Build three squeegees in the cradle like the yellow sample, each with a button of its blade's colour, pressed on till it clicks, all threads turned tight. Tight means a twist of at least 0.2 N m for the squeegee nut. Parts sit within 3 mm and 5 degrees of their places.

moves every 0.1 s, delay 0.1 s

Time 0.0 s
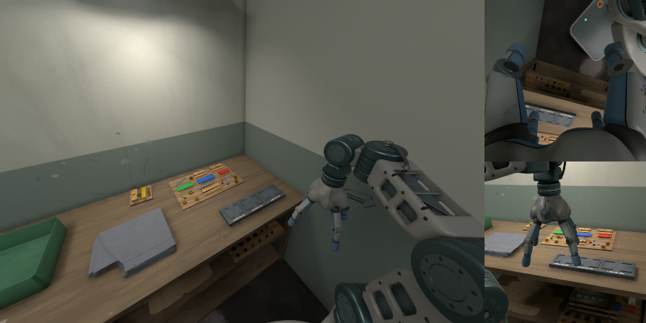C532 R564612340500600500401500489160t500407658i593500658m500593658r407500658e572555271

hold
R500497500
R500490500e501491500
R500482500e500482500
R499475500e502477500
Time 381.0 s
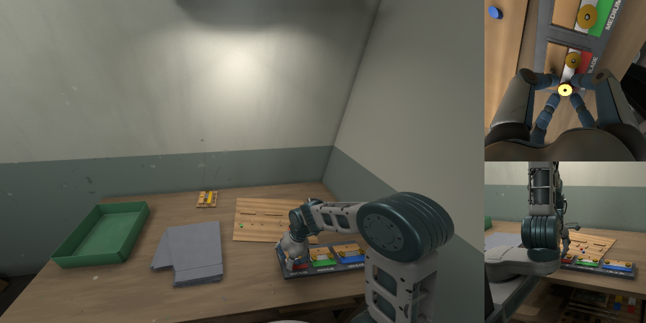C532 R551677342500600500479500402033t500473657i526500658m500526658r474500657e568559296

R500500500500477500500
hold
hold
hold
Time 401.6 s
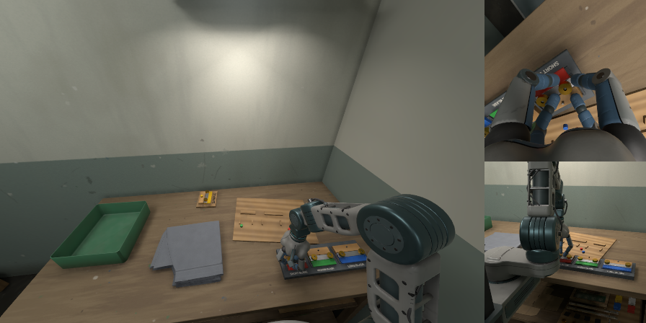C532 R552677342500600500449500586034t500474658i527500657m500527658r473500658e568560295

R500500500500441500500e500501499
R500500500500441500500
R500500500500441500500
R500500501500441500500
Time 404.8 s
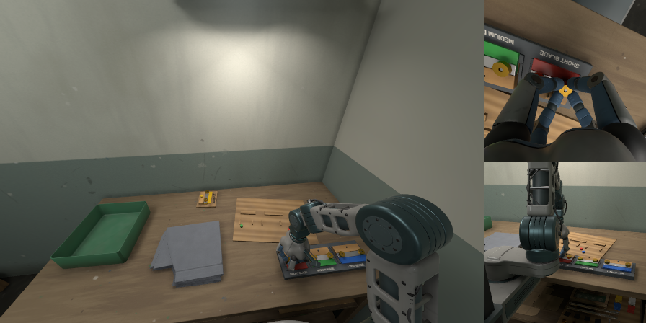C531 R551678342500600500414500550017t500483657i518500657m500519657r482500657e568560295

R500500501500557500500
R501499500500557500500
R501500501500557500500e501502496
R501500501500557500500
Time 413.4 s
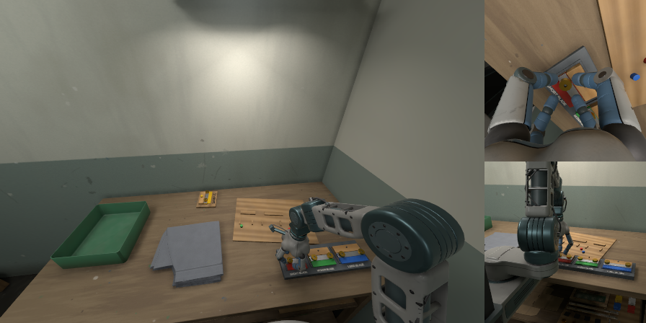C532 R551675342500600500592500539038t500472657i528500657m500529657r471500657e569560292

R500500500500498500500t500503499i496500499m500496499r504500499
Rt500508497i488500495m500487495r512500495
Rt500502499i497500499m500497499r503500499
R500501500t500505498i492500497m500492497r508500497
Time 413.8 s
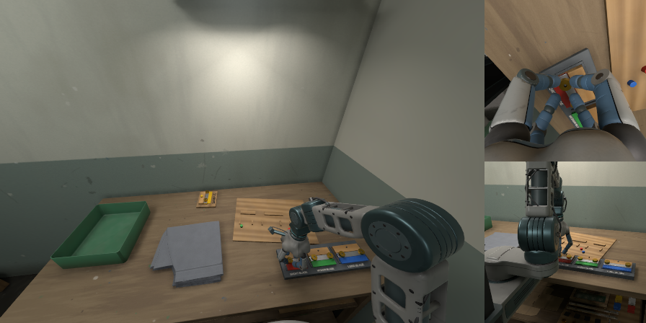C532 R551675342500600500591500540023t500478655i520500655m500520655r479500654e569560292

R500503500t500496502i506500503m500506503r495500503
R500505500
R500506500i507500503e498506501
R500506500e499504500
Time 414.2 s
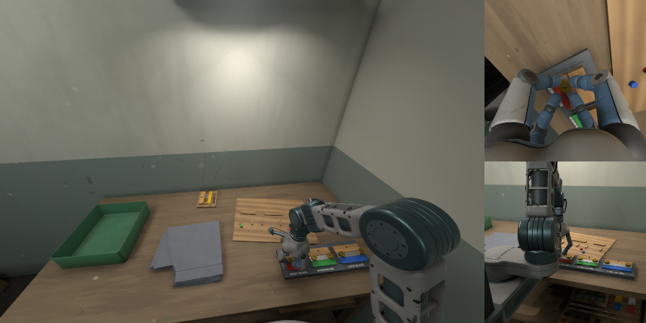C532 R551676342500600500592500540032t500474657i525500657m500525657r475500657e568561293

R500504499
R500503501
hold
hold
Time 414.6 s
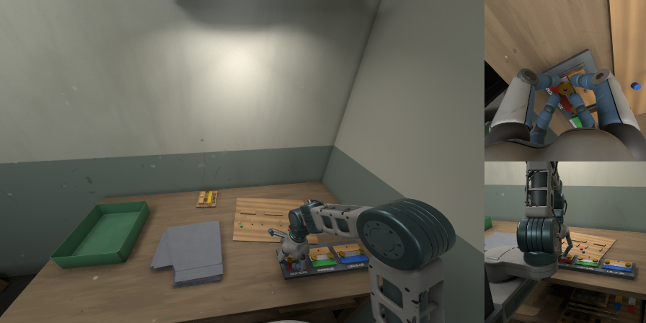C532 R551678342500600500592500540033t500474657i526500658m500526657r474500657e568562294

hold
R499500500t500504500i495500500m500495500r504500500
hold
R499500500500501500500t500505500i494500500m500495500r505500500
R500500500500503500500t500505500i494500500m500495500r505500500
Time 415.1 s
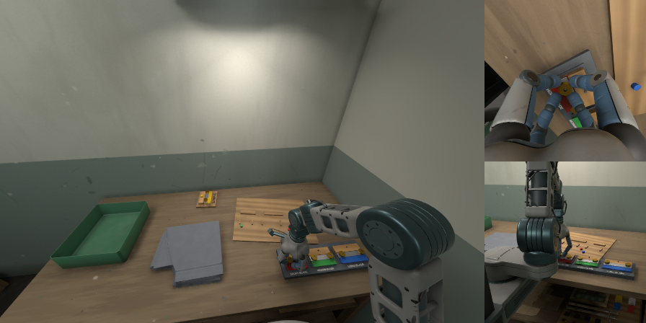C532 R551678342500600500592500540025t500478657i522500658m500522658r478500657e568562294

R500500500500505500500t500505500i495500500m500495500r505500500
R500500500500508500500t500505500i499500500m500497500r505500500
R500500500500514500500t500504498i493500496m500494497r506500497
R500500500500520500500t500511494i481500490m500482490r517500491
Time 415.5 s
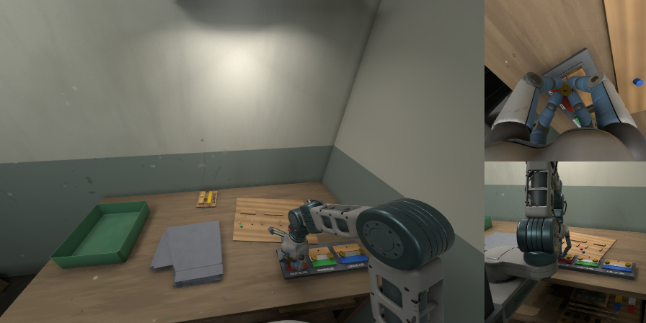C532 R551677342500600500596500528020t500481658i520500658m500520658r481500658e568562294

R500501500500523500500t500514492i476500486m500476486r522500487
R500500500500523500500t500514492i475500486m500476486r522500487
R500500500500524500500t500516491i473500484m500474484r525500485
R500500500500523500500t500518490i470500482m500471482r528500483
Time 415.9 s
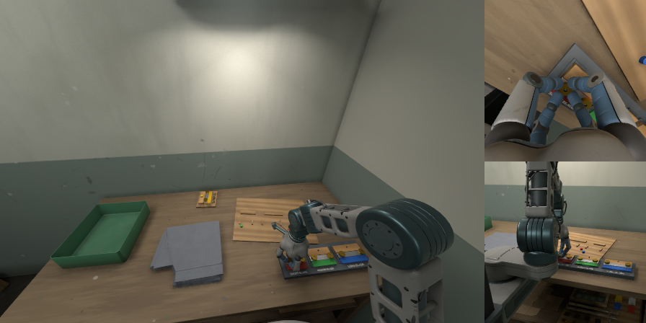C532 R551678342500600500600500495018t500482657i518500657m500519658r481500657e568562294

R500500500500515500500t500519489i469500481m500469480r530500481
R501500499t500517490i470500481
Rt500514492
hold
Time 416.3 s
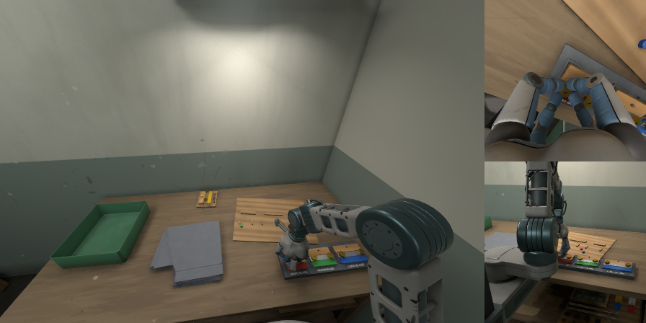C532 R551678342500600500598500482017t500486654i516500657m500522658r480500658e568562294

Rt500513493i473501482r531501480
R501501499500507500500i473501482m500466479r531501480
R501501499500517500500i473502483r531502480
R501501498500524500500i473502483m499466479r531502480
